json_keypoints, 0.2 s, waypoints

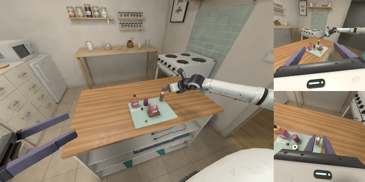R 568 -471 947, 74 -4 -67, -5 -100 0, 34. L 402 98 1085, 33 -94 -10, -89 -35 29, 128. Camera 149 -36 1355, 72 -33 -60, -42 -91 0
{"right": {"points": [478.9, -466.6, 1026.8, 569.7, -444.1, 946.9, 566.8, -498.5, 946.8]}, "left": {"points": [362.0, 210.9, 1097.5, 335.5, 72.8, 1106.6, 467.6, 123.9, 1063.5]}}

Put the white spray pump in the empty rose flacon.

{"right": {"points": [490.9, -466.6, 1008.8, 581.8, -444.2, 928.8, 578.9, -498.6, 928.8]}, "left": {"points": [362.1, 210.9, 1097.5, 335.6, 72.7, 1106.6, 467.6, 123.8, 1063.5]}}
